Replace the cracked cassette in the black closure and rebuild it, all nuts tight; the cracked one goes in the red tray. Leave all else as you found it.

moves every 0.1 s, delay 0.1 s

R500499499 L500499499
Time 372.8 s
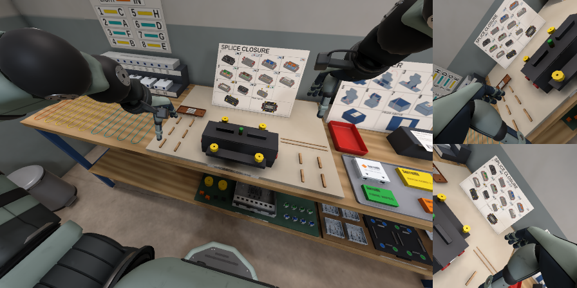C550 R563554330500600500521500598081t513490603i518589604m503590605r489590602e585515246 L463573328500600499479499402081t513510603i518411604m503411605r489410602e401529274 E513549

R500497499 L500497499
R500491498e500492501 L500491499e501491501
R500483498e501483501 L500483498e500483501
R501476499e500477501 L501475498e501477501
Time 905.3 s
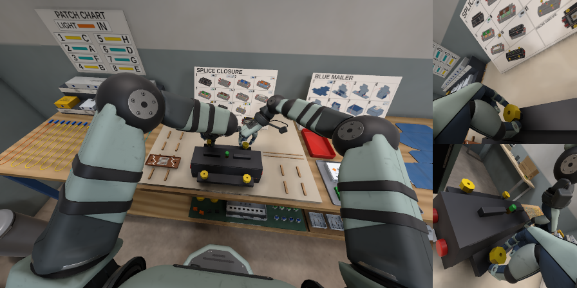C550 R531622354500600500404500472015t513521605i512560605m505537562r491534555e570553296 L491623357500600500550500413016t512481604i512442605m505463562r491466555e467534295 E506549

Rt500504500i500496500 Lt500496500i500499500
R499499498500501500500t500502500i501498500 L499499499500501500500t500499500i500503499
R499499498500503500500t500507498i501493499m500500499r500500499 L499499499500502500500t501494499i501509498m500500498r500500499
R499500499500506500500t501512496i502488497m500500497r500500497 L499499499501507500500t501488497i502514497m500500497r500500497
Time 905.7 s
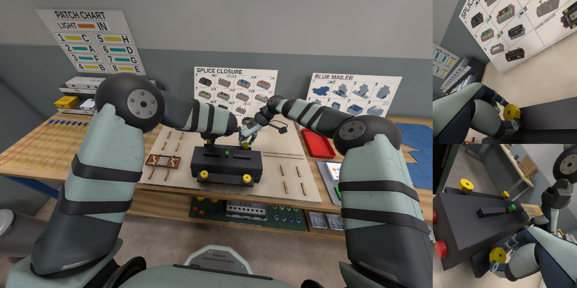C550 R531622354500600500404500474014t512522605i513559605m505537562r491534555e570553296 L490623357500600500548500412015t512480604i513442605m505463562r491466555e467534295 E506549

R500500499501517500500t502514496i502487497 L499499499501520500500t501486496i502514496
R500499498501528500500t502514496i502486496m500500497 L499499499500534500500t501485496i502514496m500500497
R500499498500536499500m500500497r500500498e517479485 L499498500500544500500r500500498
R500499499500539499500r500500498 L499498500500549500500m500500497r500500498
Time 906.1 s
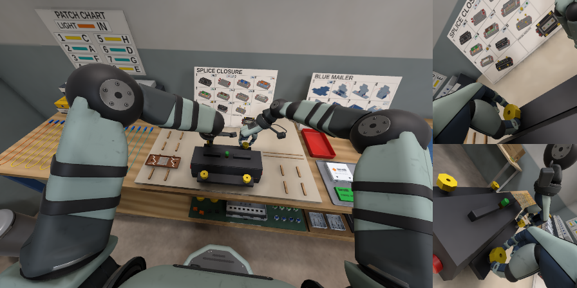C550 R531622354500600500400500502012t512523604i513558605m505537558r491534552e574548293 L490623357499600500515500401013t513479604i513444605m505463559r491466552e460531295 E506549

R500499499500541500500m500500497r500500498 L499498500500550500500r500500498e448504504
R500500499500541500500t503514496r500501498 L499498500500550500500t500486496m500500497r500499498
R500500499500541500500 L499498500500551499500
R500500498501541500500m500500498r500501498 L499498500500551499500m500500498r500499498
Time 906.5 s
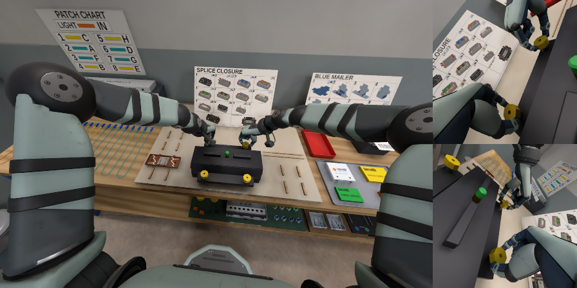C550 R531622354500600499423500564012t512523604i513558605m505537555r491535549e580538285 L491623357499600499439499421013t514479604i513444605m505463555r491466549e437532296 E506549

R500500498501541499500 L499498500500551500500
R500500499500540499500 L499498500501551500500t499487497m500499498r500499498
R500500499500540500500t503514496m500501499r500501498 L499498500500551500500
R500499499501541500500 L500498500500551500500
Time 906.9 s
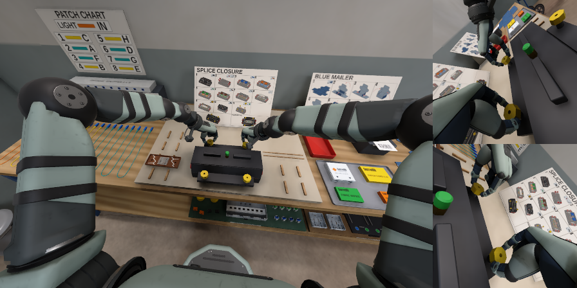C550 R531623353500600499464500593012t513523604i513558605m505537554r491535548e576533283 L491623357500600500404500473013t514479604i513444605m505462553r491465547e434538299 E506549

R500500499500541500500 L500499499500551500500
R499500499500541500500 L500499499500551500500
R499500499500541500500 L500499499500551501500
R500500499500540499500 L500499499500549501500
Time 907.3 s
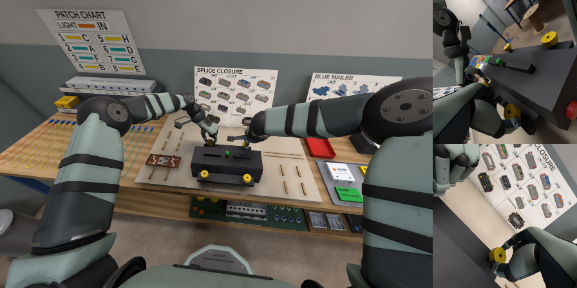C550 R531623353500600500522500598013t513523604i513558605m505538553r491536547e562531286 L491623357501600500411500545013t514478604i513443605m505462553r491464547e441551307 E506549

R500500499500536500500 L500499498500543501500t498487496r500499500
R499499499501529500500 L500499498500535501500
R500499499500517500500 L500498498500521501500
R500500499 Lt498489497i503517495
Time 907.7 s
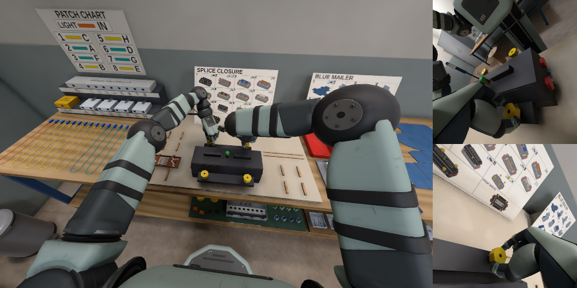C550 R531623353500600500565500576013t513523604i513558605m505538553r491536546e545535289 L491623357500600500451500587013t514477604i512442605m505462553r491464547e457572311 E506549

R500500499500501500500
hold
hold
Rt503511498i501490498 L500499498t498492498i501512497
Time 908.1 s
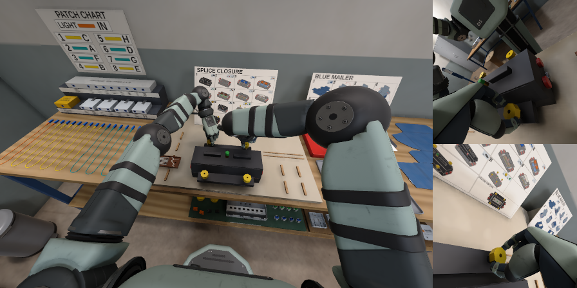C550 R531623353500600500565500576013t513523604i513558605m505538553r491536546e545536289 L491623358500600500452500587013t513478604i513442606m505462553r491463547e458572311 E506549

Rt501504499i500497499 Lt499497499i500504499
Rt500499500i500501500 Lt500501500i500499500
R501500500500499500500 L500499498500499500500
Rt500499500e503503503 Lt500501500
R501499499500499500500i500501500 L500499497500498501500t500501500i501500500
R500499499500498500500t500498500i500503500 L500500497500497501500t500503500i500498500
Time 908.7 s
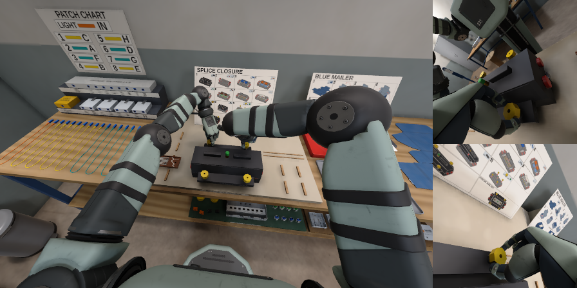C550 R531623353500600500565500576016t512520604i513559605m505538553r491536546e546536289 L491623358501600500451500587015t513479604i513440606m505462553r491463547e458572311 E506549

R500499499500493500500i500502500 L500499498500493500500t500504500i500497500
R501499499500480500500 L499499498500480500500t500503500
R501499499500465500500t500498500m500499503r500499503 L499499498500465500500t500502500m500501504r500501503
R501499498500456500500m500499504 L500498497500455500500m500502506r500502505
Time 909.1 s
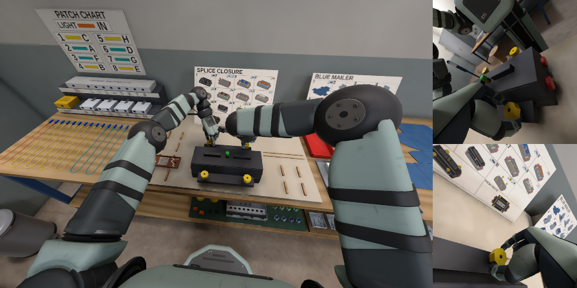C550 R531623353500600500554500584019t512519604i513561605m505538553r491536546e550534288 L491623358500600500439500580020t513482604i513437606m505462553r491463547e454568311 E506549

R501499498500451501500t500498500r500499503 L500498497500451500500m500501506r500502505
R501499499500449501500t500499500m500500503r500499503 L500498498500449499500t500501500i500501499m500500504r500501504e471457483
R501499500500449501500m500500504r500499504 L499499500500449499500m500500503r500501503
R500500500500449501500i499501500m500500504r500499504 L499499500501449500500i499500500m500500503r500500503
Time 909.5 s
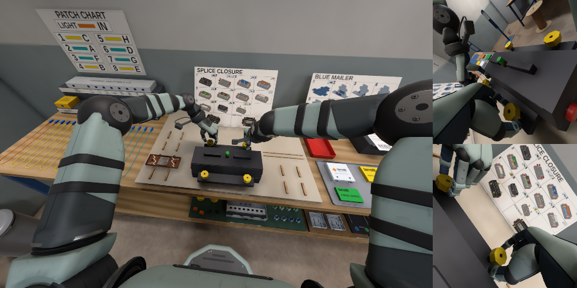C550 R531623353500600500480500598020t512517604i513561605m505537558r491534551e572532284 L491623357500600499401500514020t513483604i513438605m505464560r491466553e438544304 E506549

R500499500500449501500m500500503r500500503 L499500500501449500500
R500499500500448501500m500500502r500500502 L499499499501449500500
R500499500500449501500 L499499499500450500500
R500500500500449500500 L500499499500450500500
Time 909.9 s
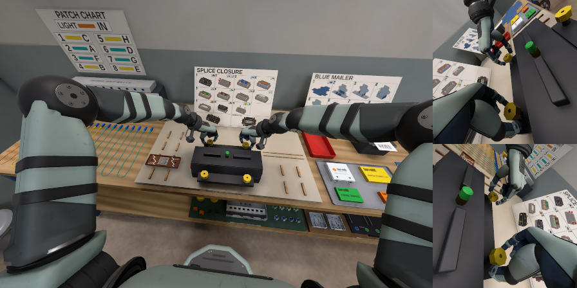C550 R531623354500600500425500566020t512517604i512562605m505537561r491534554e579537285 L491623357500600500413499451020t513483604i512437605m505464562r491466555e435536298 E506549

R500500499500449500500m500500501 L500500499501450499500e525489495
R499499499500449500500 L501499499501449499500
R499499498500449500500 L501499499500449500500
R500499498499449500500 L501499498500449500500
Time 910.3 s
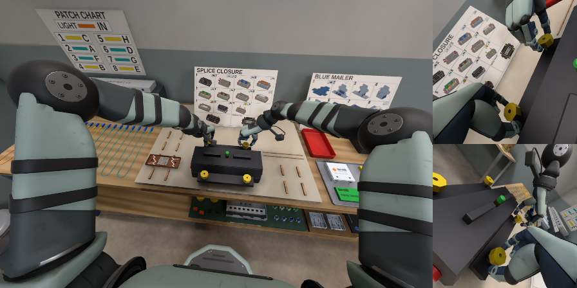C550 R531622354500600501401500489020t512517604i512562605m505537562r491534555e572551295 L490624357500600500476500403020t513483604i512437605m505464562r491466555e449529295 E506549

R500499498499450500500 L501500498500450500500
R499499498500457500500e462550516 L501501498500456500500
R499499497500466499500 L501501498500465500500
R499498496499480499500 L500500498500479500500
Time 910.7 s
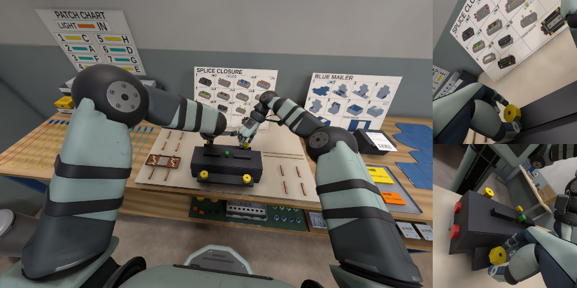C550 R531623354500600501429500430021t512517604i512563605m505537562r491534555e557570301 L490624357500600500541500409020t513483604i512437605m505464562r491466555e467534294 E506549

hold
R499499496500499500500
L500499499500500500500
R500499497
